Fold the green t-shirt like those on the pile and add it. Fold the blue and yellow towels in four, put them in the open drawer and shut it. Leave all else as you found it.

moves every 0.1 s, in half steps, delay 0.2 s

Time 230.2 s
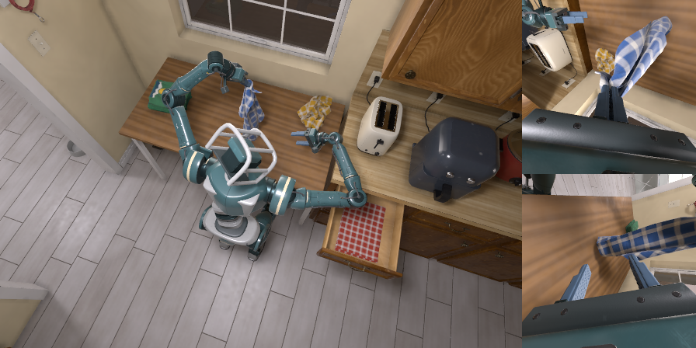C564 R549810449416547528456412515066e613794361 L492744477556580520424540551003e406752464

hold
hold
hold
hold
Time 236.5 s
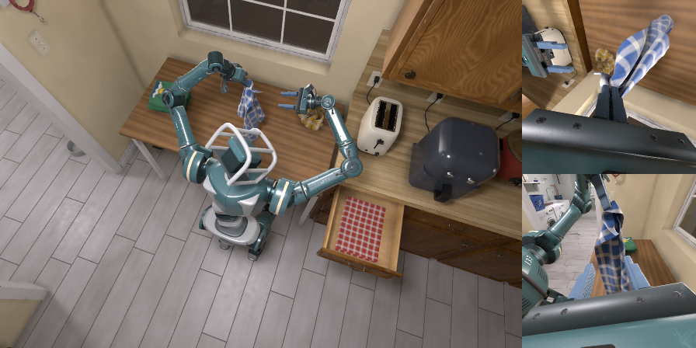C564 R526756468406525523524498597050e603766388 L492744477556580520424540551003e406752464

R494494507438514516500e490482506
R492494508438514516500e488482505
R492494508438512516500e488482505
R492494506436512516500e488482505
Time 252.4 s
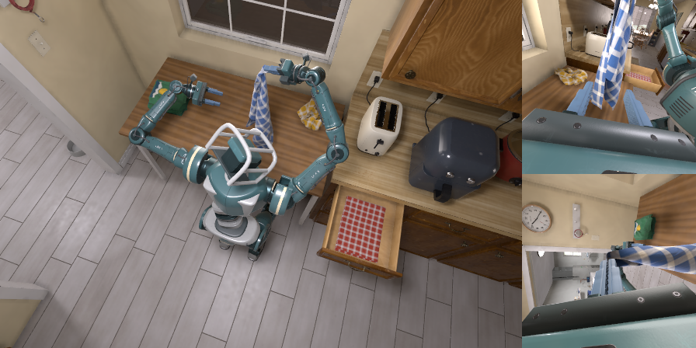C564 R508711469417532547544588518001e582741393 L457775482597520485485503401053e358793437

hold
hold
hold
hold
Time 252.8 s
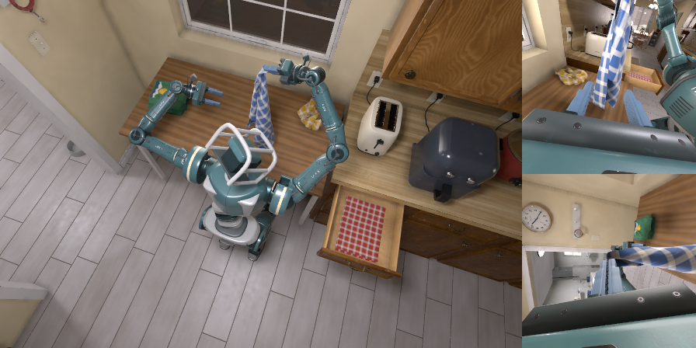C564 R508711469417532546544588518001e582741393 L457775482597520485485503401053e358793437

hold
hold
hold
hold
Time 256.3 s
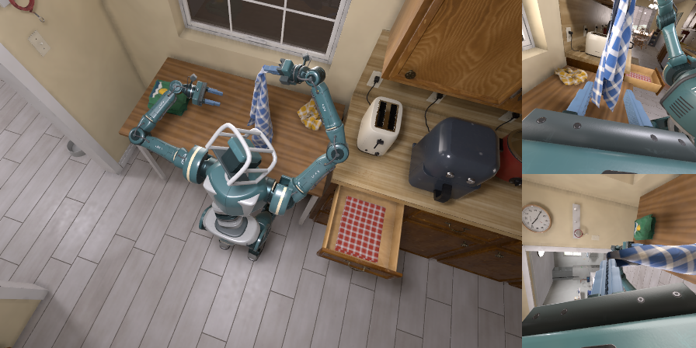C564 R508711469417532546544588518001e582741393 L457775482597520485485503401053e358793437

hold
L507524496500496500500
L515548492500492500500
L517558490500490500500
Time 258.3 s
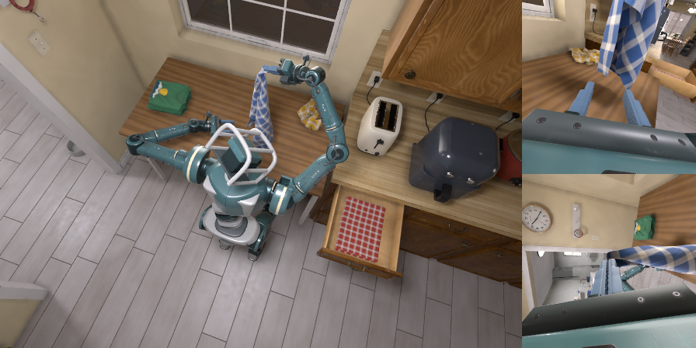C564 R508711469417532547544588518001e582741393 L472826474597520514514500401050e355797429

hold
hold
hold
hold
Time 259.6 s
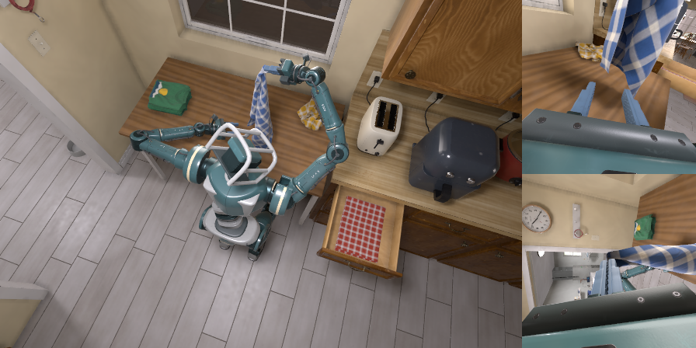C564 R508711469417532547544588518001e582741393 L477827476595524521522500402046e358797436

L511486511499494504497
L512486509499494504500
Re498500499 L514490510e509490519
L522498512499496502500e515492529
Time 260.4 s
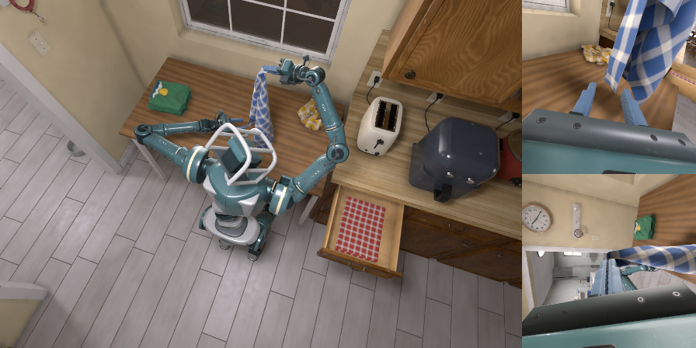C564 R508711469417532547544588518001e582741393 L486824480593528525526501403043e364797446

L532508511
L517506507
L504502501
hold
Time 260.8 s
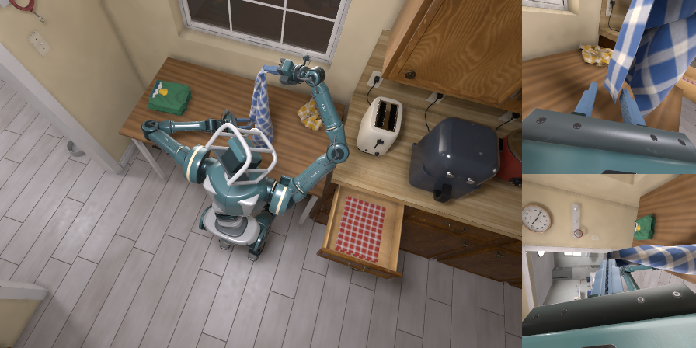C564 R509711469417532547544588518001e582741393 L493826482593527525525500403039e369801453

hold
hold
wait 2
L506502500500498500488
L511504499500498500461
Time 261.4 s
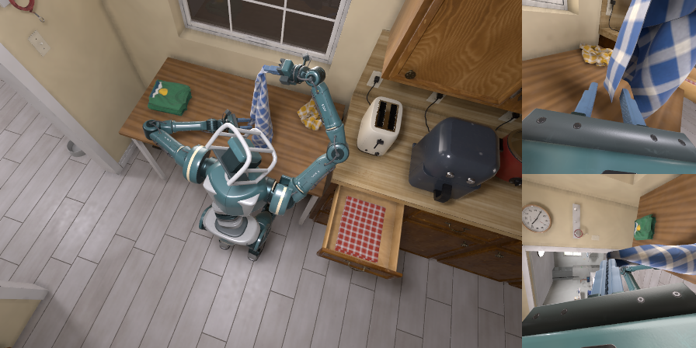C564 R508711469417532546544588518001e582741393 L493826482593527525526501403039e368801453

L508504500
hold
L500500500
hold
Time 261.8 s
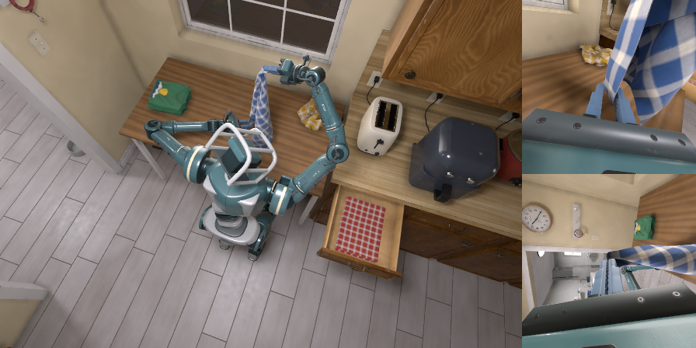C564 R508711469417532546544588518001e582741393 L495826482593527526527500404006e370802454

hold
hold
hold
hold
hold
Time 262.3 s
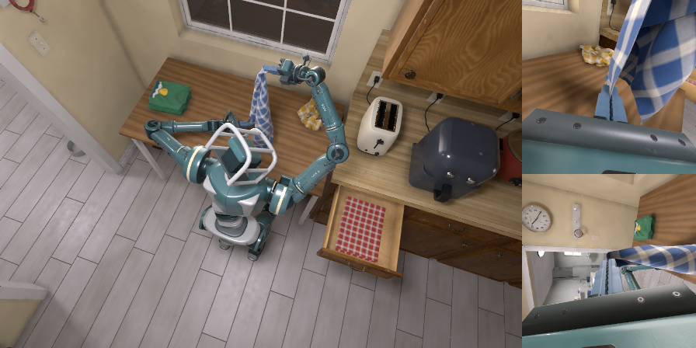C564 R508711469417532546544588518001e582741393 L495826482593527526526500404002e370803454

hold
R507502496503496495500 L485492502501504504500
R516506494509492490500 L472484505502506509500
R519506491509490490500 L464480509501504511500
R519508491509490490500 L465480507501504511500
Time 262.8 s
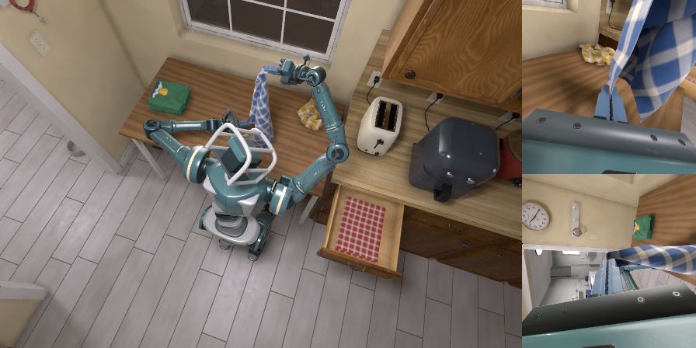C564 R510712469417533545546586522001e583742393 L491825483592530524524502403002e368797452

R519506493509492490500 L465480507501506511500
R519506493509492488500 L465478507501506513500
R523508492512490487500 L459476508501508513500
R523512490512488487500 L454472508503508513500
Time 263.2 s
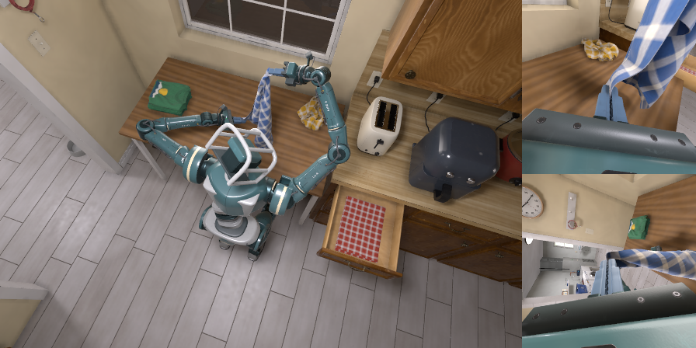C564 R514713467417537542551580531001e584743393 L484821485590538521521505402002e363792446

R524512488512488487500 L454472508502508515500
R523510490512488485500 L456472509502508515500
R523510490512488485500 L456472509502508515500
R522510489512488485500 L454472508502508515500
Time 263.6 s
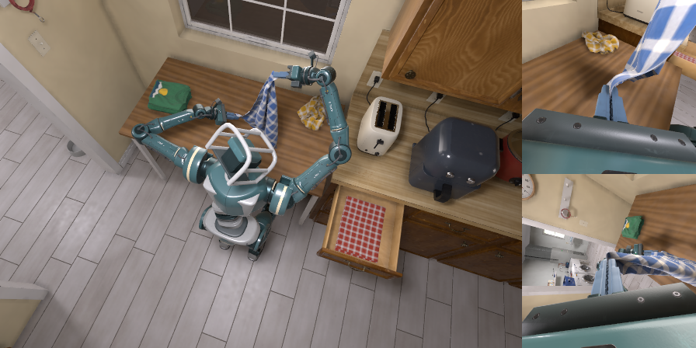C564 R520716464418543538556570544001e586745393 L472814487586548517514509401002e360793440

R523510490512488487500 L454472508502508515500
R523512492512488487500 L456470509502506515500
R519516493512488487500 L458468510502506515500
R517518492512488485500 L461466508502508515500
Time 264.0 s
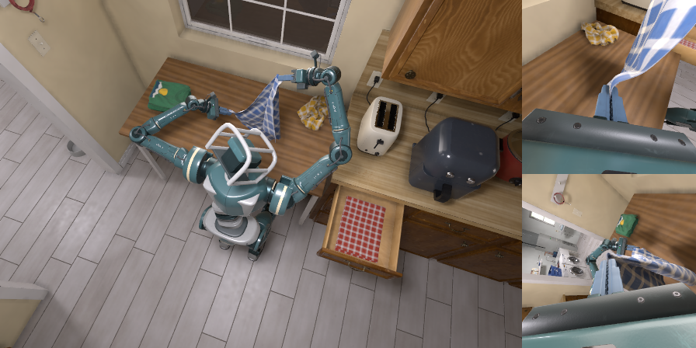C564 R525718462419548534559560555001e587746393 L463808489581557513508512401002e359793438

R517520490512488485500 L461464506502508515500
R517518492512488485500 L461464506502508515500
R517518492512488487500 L459464508504508516500
R517520492512488487500 L461462508502506515500
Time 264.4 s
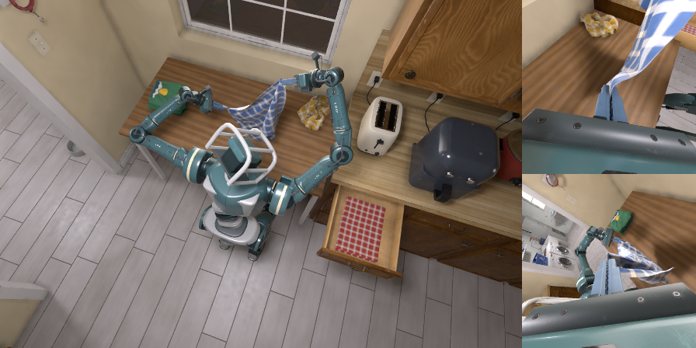C564 R528722460421553532559549564001e588747393 L455801490576565510502514401002e359792439

R514524493512488485500 L465460505502506515500
R512524495512488485500e506502493 L468458504502508515500
R510524494512488485500e506504491 L465460505502508517500
R512524495512488487500e508506494 L465458505502506515500e513472514
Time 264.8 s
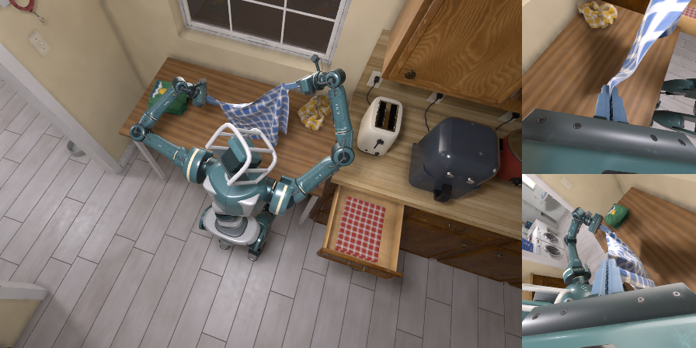C564 R531727459425558530557537573001e590748392 L447792492568573508495516401002e361788442

R512526495512488487500 L467458506502506515500
R512528495512488485500 L472458505502508515500
R513532497512488485500 L479462503502508515500
R515536498512488487500 L485464502504508516500
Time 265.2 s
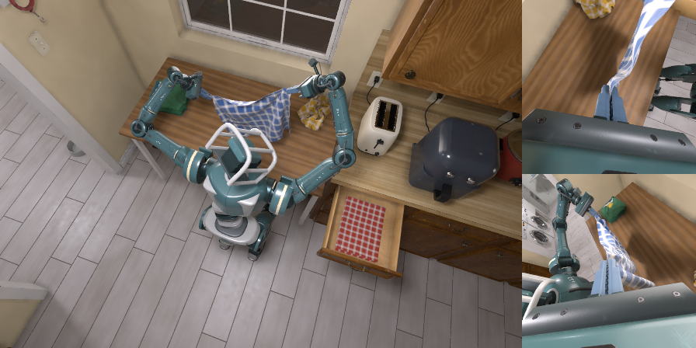C564 R533732458428563529554524581001e592750391 L440783493560580506488516402002e364783445

R515538498512488487500 L487462503504508516500
R513538497512488485500 L487462503502506515500e521462514
R513538499512488485500 L485462502502506515500
R513538499512488487500 L487462501502508515500
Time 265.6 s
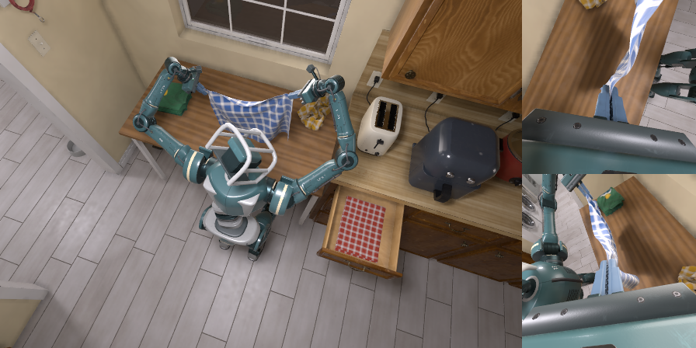C564 R537741457433569529547509588001e595753390 L436774494550587505481516403002e368776449

R513538499512488487500 L490462499502508515500
R511540499512488485500 L492462500502506515500
R508540500512488485500 L492460500502506515500
R508540500512488487500 L494460500502508515500e527450499
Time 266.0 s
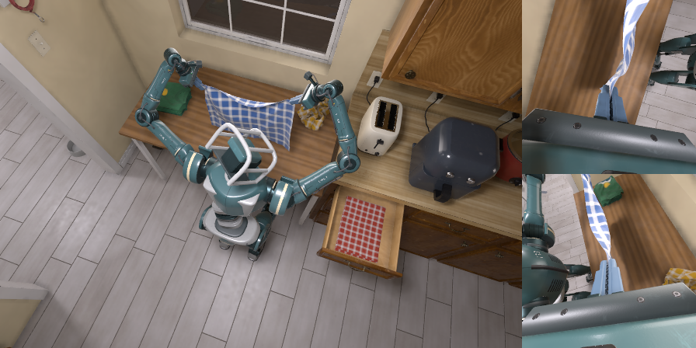C564 R539750457438573529539496592001e598757389 L434765494540592504474515405002e374768452

R508540500512488487500 L494460500502508515500e524434480
R506530500509490488500 L494468500503506513500e517444474
R502514499 Le508472486
L498498501
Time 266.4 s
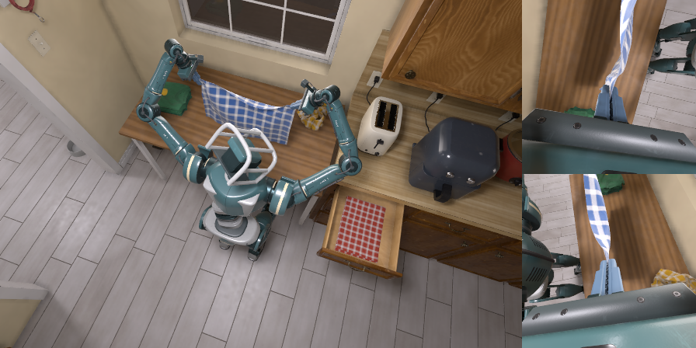C564 R541757457443576530531486594001e600760387 L433758494530595504468514406002e379757449

hold
hold
R500498500
hold
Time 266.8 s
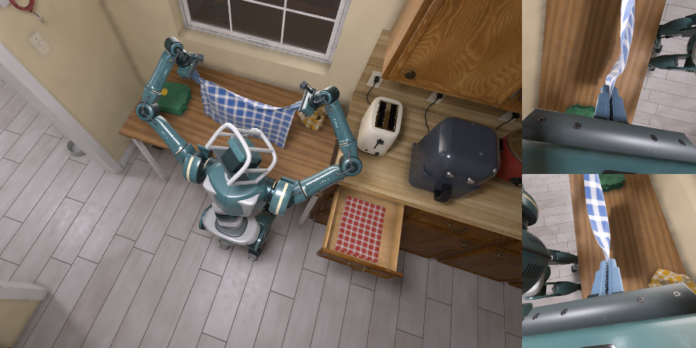C564 R541758457443576530531486594001e600761387 L433758494530595504468514406002e379756449

hold
hold
hold
hold
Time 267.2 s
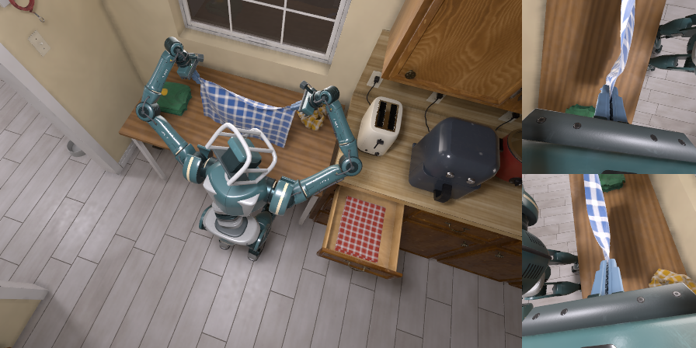C564 R541757457443576530531486594001e600760387 L433758494530595504468514406002e379756449

hold
hold
hold
hold
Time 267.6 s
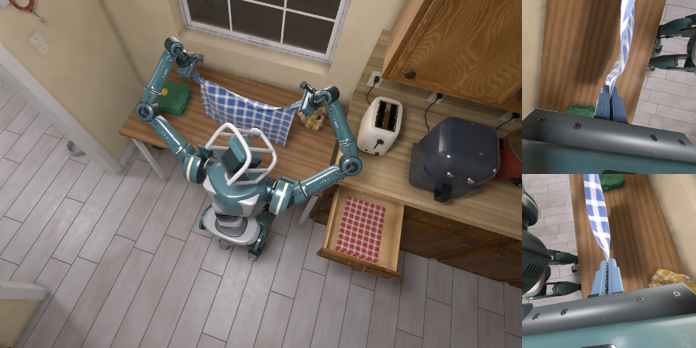C564 R541757457443576530531486594001e600760387 L433758494530595504468514406002e379756449

hold
hold
hold
hold
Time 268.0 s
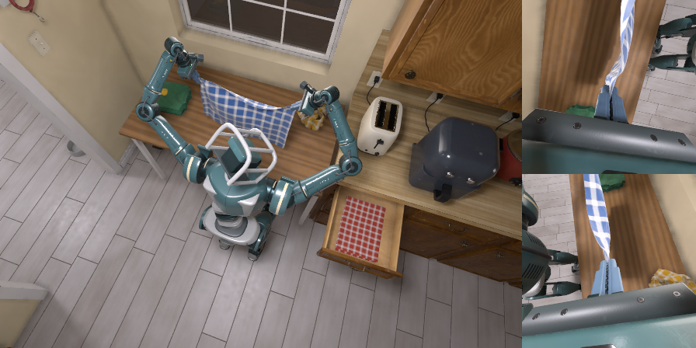C564 R541757457443576530531486594001e600760387 L433758494530595504468514406002e379756449

hold
hold
hold
hold
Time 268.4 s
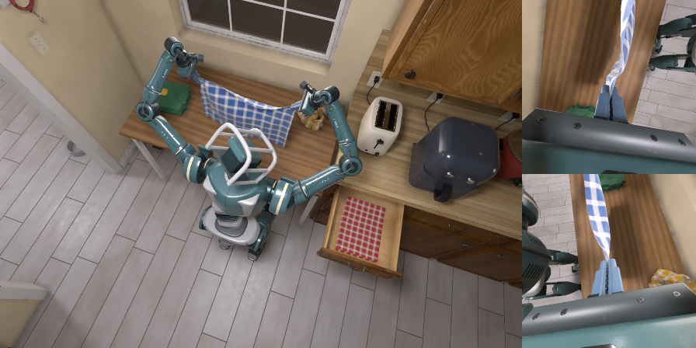C564 R541757457443576530531486594001e600760387 L433758494530595504468514406002e379756449

hold
hold
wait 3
R501512498502500501500 L499512498
R501524496501500502500 L495522497
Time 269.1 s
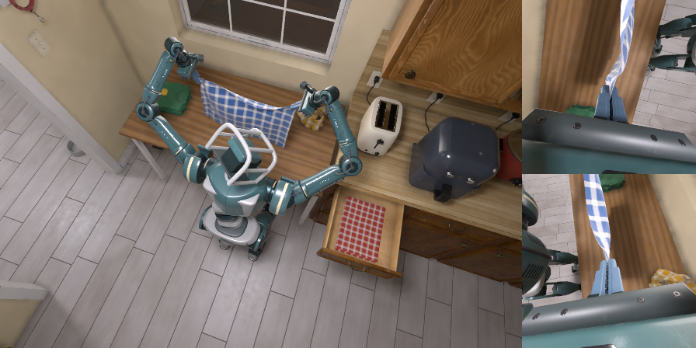C564 R541757457443576530531486594001e600760387 L433758494530595504468514406002e379756449

R503528495 L495528497499500502500
R504528493501500502500 L495528497
R504528493 L495526497
R502528494e511512482 L495526497501500502500
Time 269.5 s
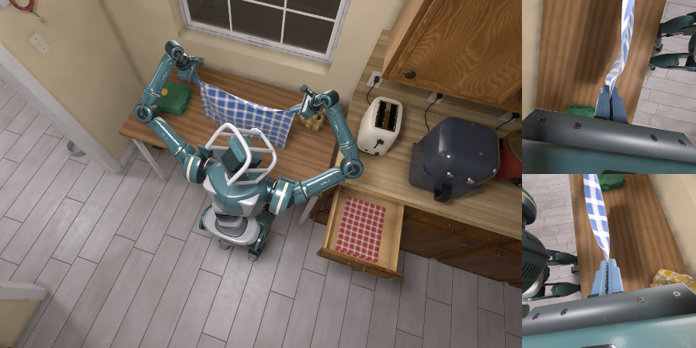C564 R541763456441575531532486594001e603764385 L432763493530595504468514406002e376759448

R502526494499500502500 L495526497
R502526494501500502500 L495528495
R503528495 L495526495
R503526495 L495524497499500502500
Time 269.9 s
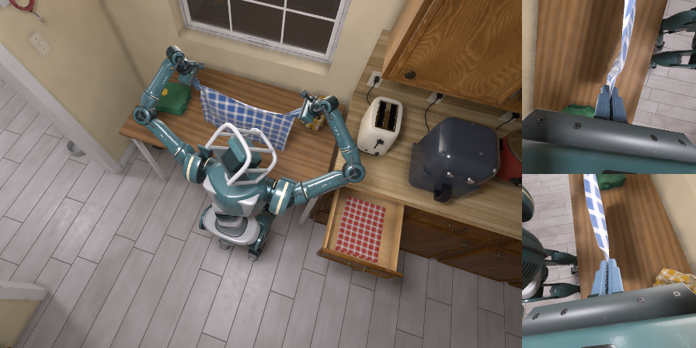C564 R541769455440574531532486594001e606767381 L431769492528596505468514406002e373763447

R501516496 L496516499
hold
hold
hold
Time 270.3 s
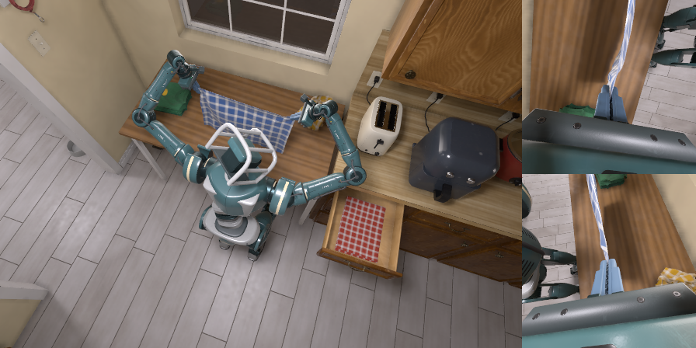C564 R542772454440574531532486594001e607769380 L430773492528596504468514406002e371765447

hold
hold
hold
hold
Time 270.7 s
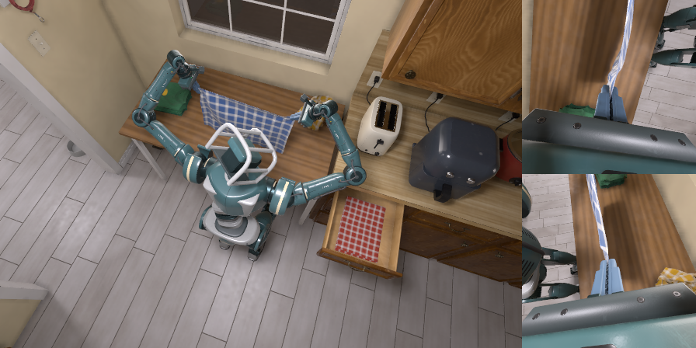C564 R542772454440574531532486594001e607769380 L430773492528596504468514406002e371765447

hold
hold
hold
hold
hold
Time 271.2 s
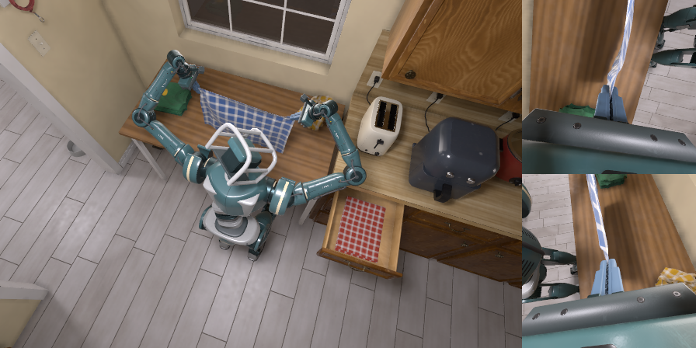C564 R542772454440574531532486594001e607769380 L430773492528596504468514406002e371765447

hold
hold
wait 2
R503510505497500503500 L500512506499500504500
R506520510495500503500 L501524511497500505500
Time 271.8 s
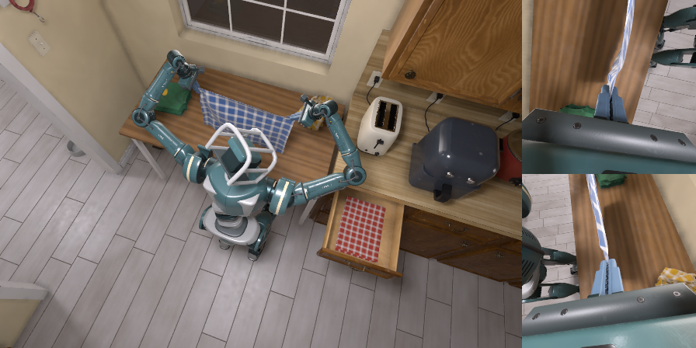C564 R542772454440574531532486594001e607769380 L430773492528596504468514406002e371765447

R508526515495500503500 L502530515496498507500
R507524514495500503500 L502530515496498507500
R508522517493500502500 L506528518497500505500
R508522523 L508524523495500503500e511494507
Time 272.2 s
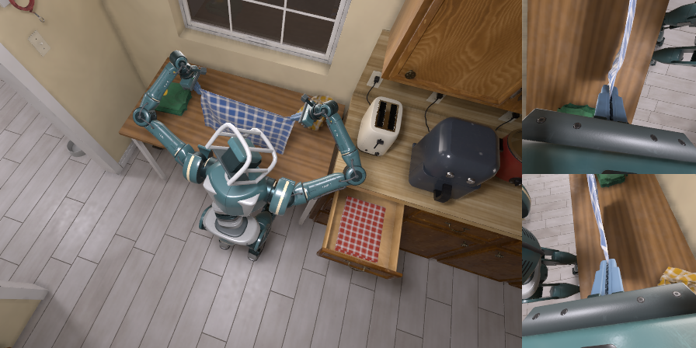C564 R543776456439573529532490594001e607772381 L430777494524597503469510406002e372766449

R508524525496500501500 L508522525496500501500
R508524525496500501500 L508522523496500501500
R508524523496500501500 L508522523496500501500
R508524525496500501500 L508522525496500501500
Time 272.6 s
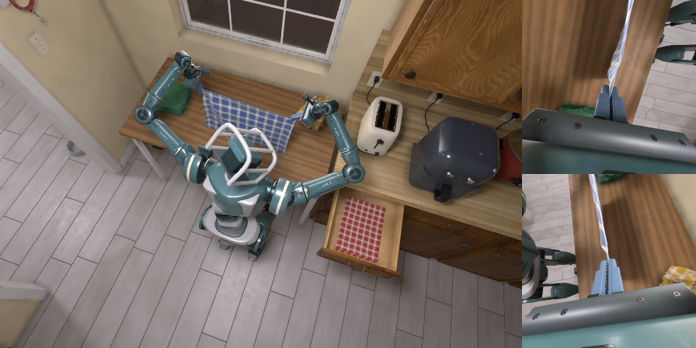C564 R545781461438574526532494594001e606773385 L432783499522598499468506405002e375765451

R508522525e496502514 L508522525
R508522525e496502514 L507524527
R510524525500500500500e496506514 L508524525
R510524525e496508515 L508524525498500501500
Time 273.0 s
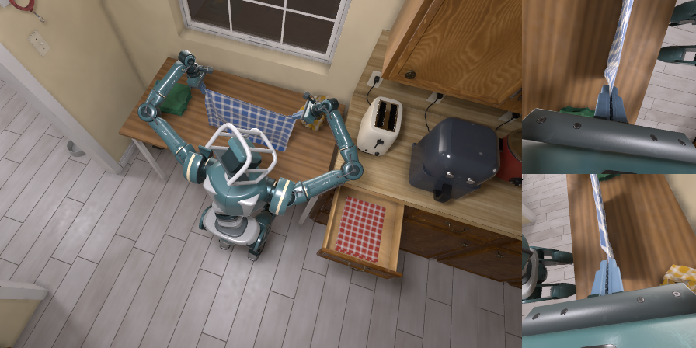C564 R546786466437574524532497595001e606774388 L434788504521598497469504405002e377765454

R508524525498500501500e495506517 L507522527
R508524525 L507522527
R509524527 L510524525
R509524527 L508524525
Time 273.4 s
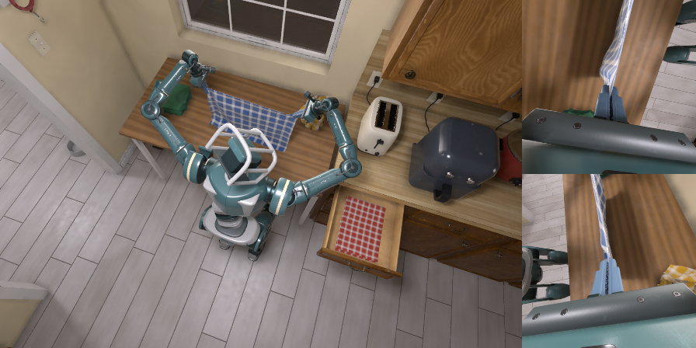C564 R548792472437574523532498595001e605776392 L435793510520598496468502405002e380765457

R510524525 L507522527
R510524525498500499500 L507524527498500499500
R508524525 L510524525
R507524527 L509524527
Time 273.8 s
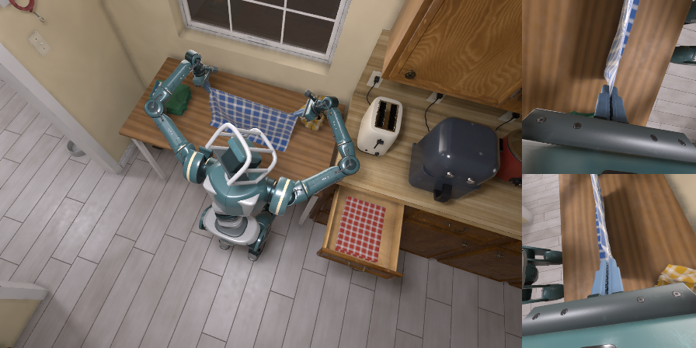C564 R550797477437574523532498595001e604778396 L437798516520598496468502405002e384766460

R510522525 L508522525499502502500
R510524525 L508522525
R510524525498500501500 L509524527
R507524527 L507524527
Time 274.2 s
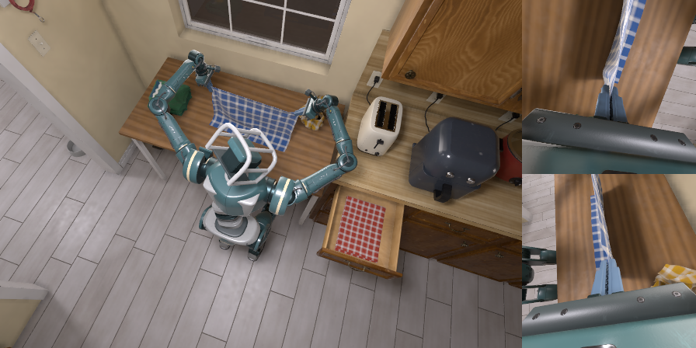C564 R552803484437574522532499595001e602780400 L439804522520598494468501405002e388767463

R509526527500500500500 L507524527
R509526527502500499500 L509524527
R511526528504500499500 L509526527502498499500
R509526527505500497500 L509526527504500499500
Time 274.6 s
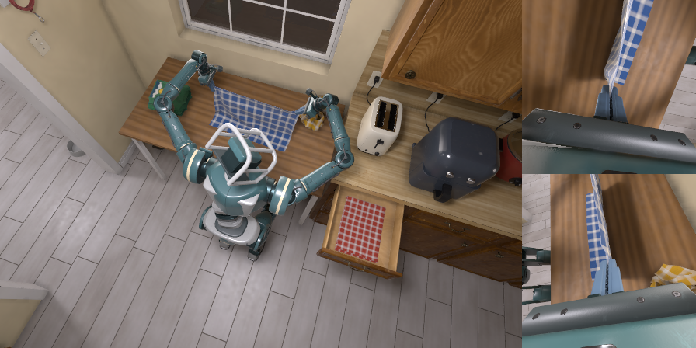C564 R554808489436574522532500595001e600782404 L441809528520598494468501405002e392769467

R509526527 L509526529504500499500e520502511
R509526527502500499500 L509526529502500499500
R509526527504500499500 L509526529502500499500
R509526527 L509526527504500499500
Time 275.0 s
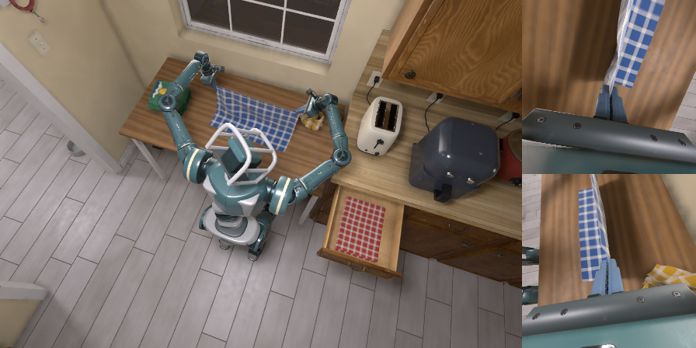C564 R556813495437574524532497595001e598785408 L443814533521598497468504405002e396770470

R509526529502500499500 L509524527504500499500
R511526530502500499500 L509526529
R509528527504500499500 L509526529502500499500
R509528527504500499500 L509526527504500499500
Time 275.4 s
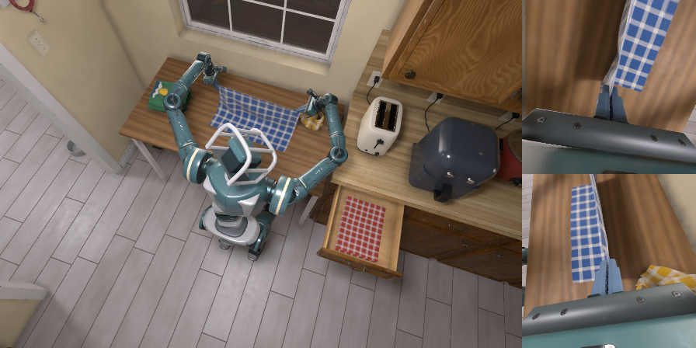C564 R558819501437574525532495595001e594788413 L445820539522598499468506405002e401773473

R509526527503500497500 L509526527504500499500
R509524527503500497500 L507524527
R506516516 L504516518502500499500
hold
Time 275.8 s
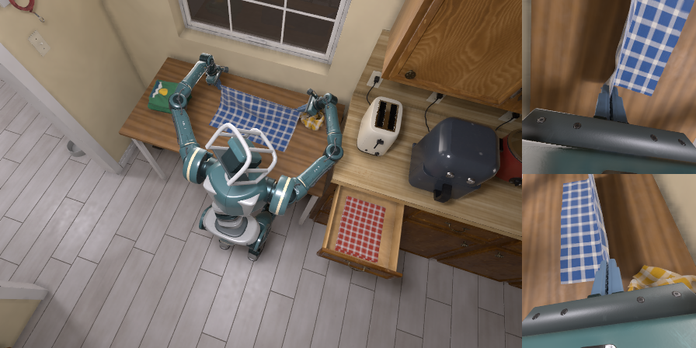C564 R560825508438574527532492594001e590791418 L448826546522597501468508406002e406776476

hold
hold
hold
hold
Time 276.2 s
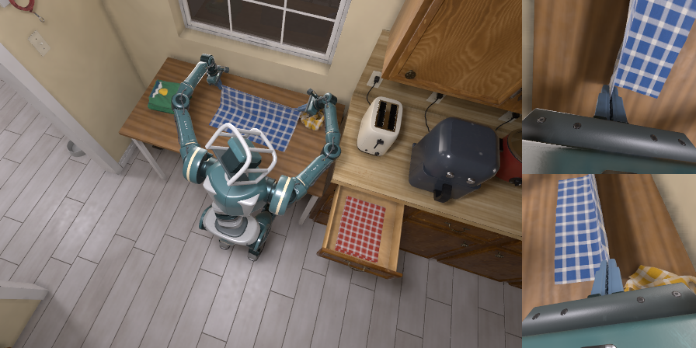C564 R560826508438574528532491594001e590791418 L448827547523597502469510406002e406777476

hold
hold
hold
hold
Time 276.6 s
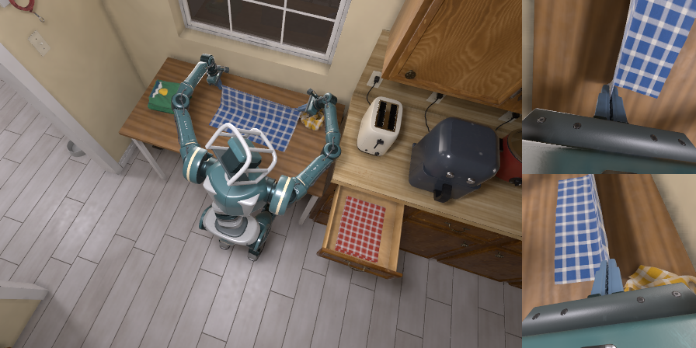C564 R560826508438574528532491594001e590791418 L448827547523597502469510406002e406777476

hold
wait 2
R494504490505500497500 L495506495504502499500
R489510478510502494500e535494462 L493512488511502499500
R487512472512502493500e539494456 L490514483513500497500e444496477
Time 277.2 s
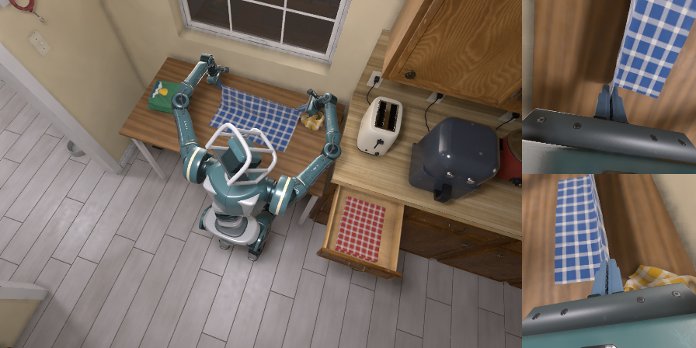C564 R560826508439574529532490594001e591791417 L448828546523597503468511406002e405777475

R487512472510502492500 L490514483513502497500
R486512474510502492500 L490512485514502495500
R486514474510500492500 L490516485514502495500
R484510473512500493500 L490514485513502497500
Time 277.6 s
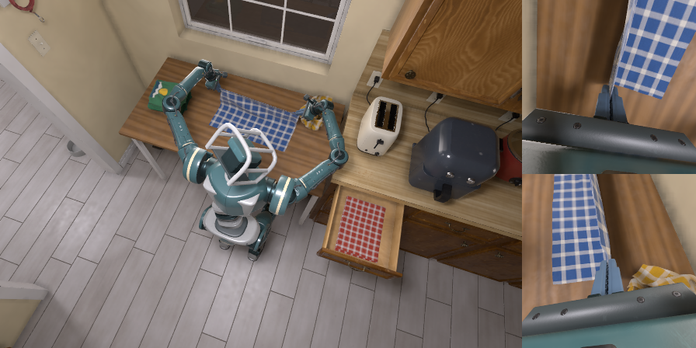C564 R557829502444575536533481592001e599790408 L445831543525596513468521408002e393777470

R486512474512502493500 L490514483511500497500
R488518476510502492500 L491518481511500497500
R488522476510502492500 L491522481513500497500
R488526476510502492500 L491524481513500497500
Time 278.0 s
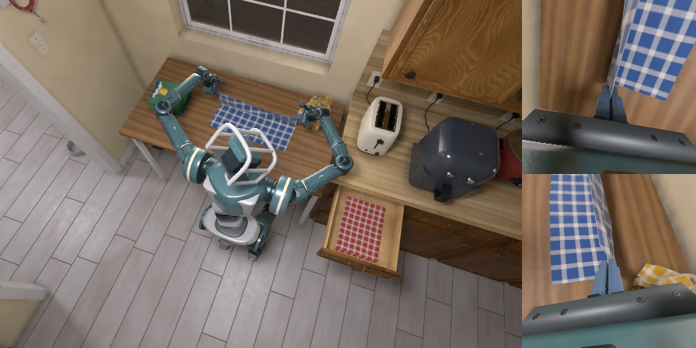C564 R554832496448574543533471590001e603791400 L443834539527594521468530410002e385778465

R488528474510502494500 L489524478511500497500
R488528474510502494500 L489524478511502497500
R488526476510502492500 L489524478513502497500
R488526476508502492500 L489524478513500497500
